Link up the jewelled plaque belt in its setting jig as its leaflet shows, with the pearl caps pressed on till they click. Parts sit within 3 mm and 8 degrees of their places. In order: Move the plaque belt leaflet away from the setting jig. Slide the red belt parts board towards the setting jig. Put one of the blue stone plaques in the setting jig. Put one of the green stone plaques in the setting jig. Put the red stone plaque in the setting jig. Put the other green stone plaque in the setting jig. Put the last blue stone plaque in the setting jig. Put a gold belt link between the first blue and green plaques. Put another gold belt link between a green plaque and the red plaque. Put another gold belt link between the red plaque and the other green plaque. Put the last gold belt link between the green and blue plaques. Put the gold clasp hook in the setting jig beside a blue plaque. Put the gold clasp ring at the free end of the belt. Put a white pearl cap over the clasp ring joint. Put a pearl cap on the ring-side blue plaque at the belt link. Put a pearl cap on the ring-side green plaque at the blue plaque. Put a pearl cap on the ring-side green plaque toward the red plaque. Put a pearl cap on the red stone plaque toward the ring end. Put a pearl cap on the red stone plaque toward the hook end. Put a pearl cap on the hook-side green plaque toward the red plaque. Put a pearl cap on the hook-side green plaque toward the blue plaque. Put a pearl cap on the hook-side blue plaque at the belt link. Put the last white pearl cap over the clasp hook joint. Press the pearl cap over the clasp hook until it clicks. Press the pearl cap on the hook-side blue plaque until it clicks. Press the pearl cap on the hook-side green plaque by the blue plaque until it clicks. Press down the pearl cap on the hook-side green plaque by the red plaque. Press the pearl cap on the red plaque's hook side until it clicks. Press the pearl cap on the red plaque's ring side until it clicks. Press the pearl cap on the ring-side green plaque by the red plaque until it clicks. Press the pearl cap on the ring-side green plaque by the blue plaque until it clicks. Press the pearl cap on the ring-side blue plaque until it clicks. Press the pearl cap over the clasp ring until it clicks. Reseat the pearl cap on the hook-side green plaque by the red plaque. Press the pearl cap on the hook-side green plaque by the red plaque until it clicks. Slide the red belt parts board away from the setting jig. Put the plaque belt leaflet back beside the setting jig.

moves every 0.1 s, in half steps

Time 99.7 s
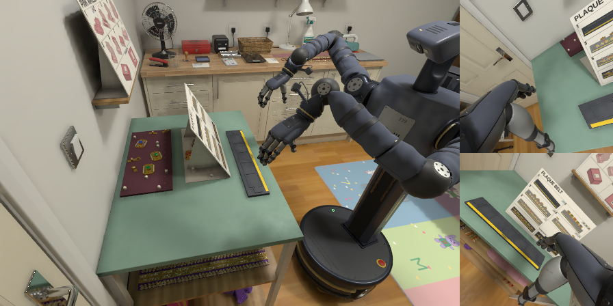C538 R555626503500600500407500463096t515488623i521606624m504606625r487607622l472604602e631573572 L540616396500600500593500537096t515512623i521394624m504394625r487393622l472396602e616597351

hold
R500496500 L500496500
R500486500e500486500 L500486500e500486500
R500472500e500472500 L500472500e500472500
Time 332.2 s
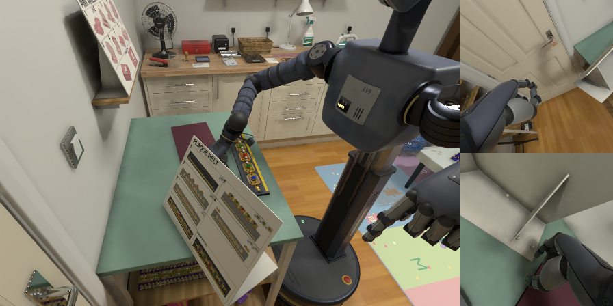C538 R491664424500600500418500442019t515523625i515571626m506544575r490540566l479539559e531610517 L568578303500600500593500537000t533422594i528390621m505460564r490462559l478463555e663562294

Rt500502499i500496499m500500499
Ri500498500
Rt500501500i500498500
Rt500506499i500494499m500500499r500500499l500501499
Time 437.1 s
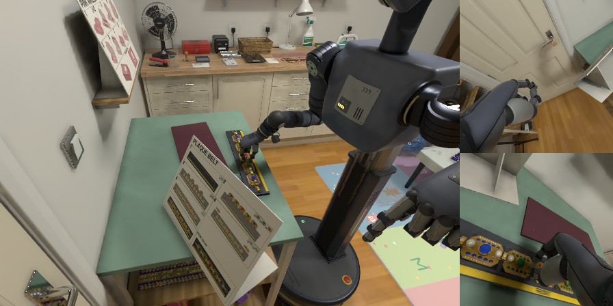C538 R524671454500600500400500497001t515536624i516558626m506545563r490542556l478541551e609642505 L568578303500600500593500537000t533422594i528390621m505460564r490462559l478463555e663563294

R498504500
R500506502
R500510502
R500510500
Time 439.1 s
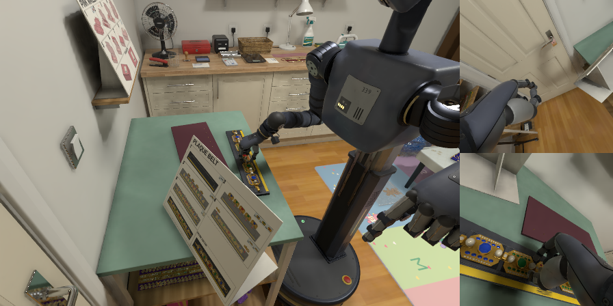C538 R524671454500600500400500497011t514529624i515566626m507543572r490540563l479539557e610642505 L568578303500600500593500537000t533422594i528390621m505460564r490462559l478463555e663563294

R500462502496494509500m500500502r500500502l500500503
R503468505494488520500m500500502r500500502
R507474505492482526500r500500502
R507476505488480529500
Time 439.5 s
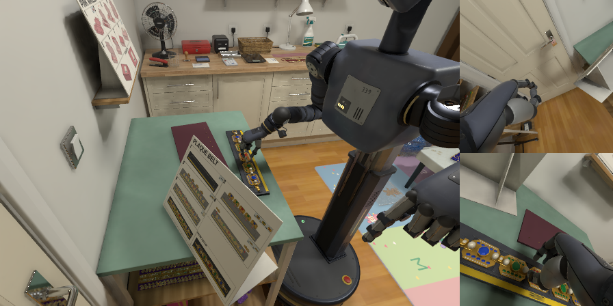C538 R524664454485599494402485487011t514528624i515566626m507543574r490540565l479539559e614638511 L568578303500600500593500537000t533422594i528390622m505460564r490462559l478463555e663563294

R505480505490484527500
R505486503493488522500
R502490502495492513500
hold
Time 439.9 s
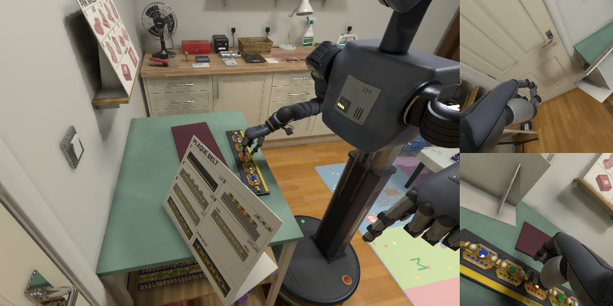C538 R525661455473596488406471481011t514528624i515566626m507543574r490540566l479539559e621630519 L569578303500600500593500537000t533422594i528390621m505460564r490462559l478463555e663563294

R500500500498498502500
hold
hold
hold
Rt505501500i500502500m499500501
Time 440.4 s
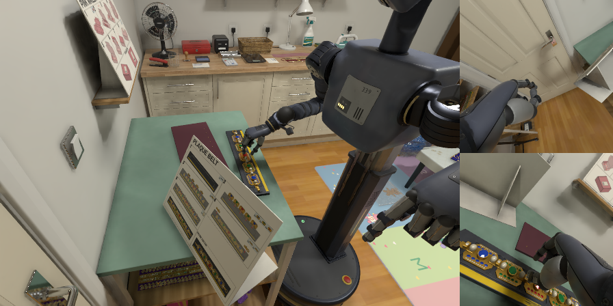C538 R525662455472595487407470480011t515528624i515566626m507543574r490540566l479539559e621629519 L568578303500600500593500537000t533422594i528390621m505460564r490462559l478463555e663563294

Rt528513497i499525500m499501514r500499504l500500501
Rt546532485i504553491m497530546r498509534l499500516
Rt546549469i508563479m497582544r493550554l493522540
Rt522557458i509547477m497601515r493594533l482565537
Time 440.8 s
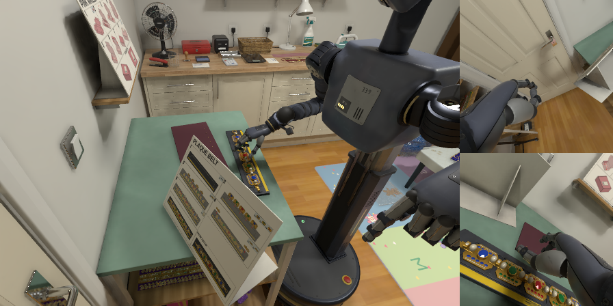C538 R525662455473595487407470480029t567565605i520623614m503594627r486564614l477547590e621629519 L568578303500600500593500537000t533422594i528390622m505460564r490462559l478463555e663563294

Rt498547462i508525483m501577486r493595497l482580510
Rt487528478r499559477l485560487
Rt491509494i502499501m502507494r500516489
Rt497494505i495477517m500479513r501496504l498504496
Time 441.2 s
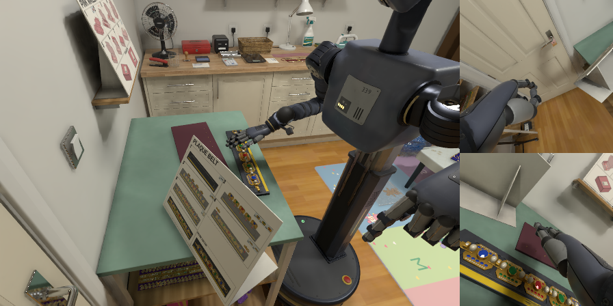C538 R525662455472595487407470480025t559601576i525637604m505647608r482642601l458620588e621629519 L568578303500600500593500537000t533422594i528390621m505460564r490462559l478463555e663563294

Rt494479512i491445526m499432515r502457521l502480512
Rt484466512i492423519m501404482r505414503l512438511
Rt472457502i497433506m502423455r507411465l518423481
Rt471462497m503464455r506443450l515443460
